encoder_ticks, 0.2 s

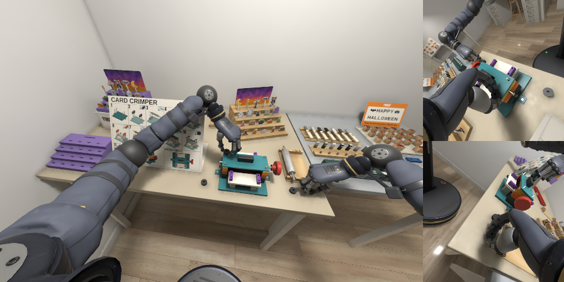R joints 49 57 -47 90 104 -85 -72, 491 -283 23, 1 1 -100, -11 99 1, 17, tips 14 31 124, 24 64 125, 6 63 124, -10 43 56, -22 42 51. L joints 67 23 -50 81 95 -96 -57, 527 57 116, 0 0 -100, 34 94 0, 21, tips 16 -28 124, 23 -64 125, 6 -64 125, -10 -40 66, -21 -39 60. Torso joints 653. Base. Camera 132 20 522, 72 18 -67, 25 -97 0
2608,2695,1515,3072,3236,1086,1226,17,14,31,124,24,64,125,6,63,124,-10,43,56,-22,42,51,2809,2308,1474,2969,3133,959,1405,21,16,-28,124,23,-64,125,6,-64,125,-10,-40,66,-21,-39,60,653,0,0,2048

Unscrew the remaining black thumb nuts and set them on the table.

2608,2696,1515,3074,3237,1086,1227,3,16,42,121,23,58,123,6,60,123,-11,43,56,-21,42,52,2774,2360,1487,3082,3052,1059,1630,2,17,-51,116,22,-55,122,6,-54,121,-10,-40,64,-21,-39,57,653,0,0,2048
